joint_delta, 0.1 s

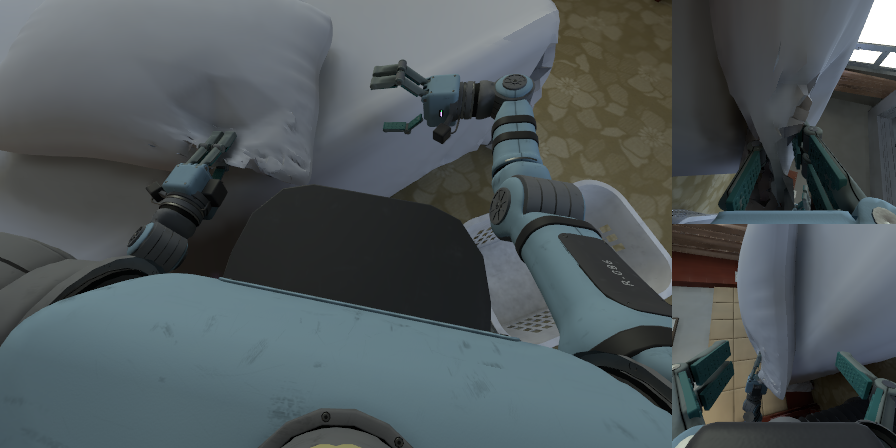R joints 49 -1 37 73 -87 -5, 520 14 643, 2 96 -29, 2 -29 -96, 120. L joints -35 30 132 -21 -25 -32, 372 284 636, 97 -2 -25, 25 17 95, 20. Torso joints 63. Head 11 69. Camera 75 12 1117, 35 7 -93, 20 -98 0

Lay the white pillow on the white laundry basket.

R501501494501501496500 L492444523718524276491
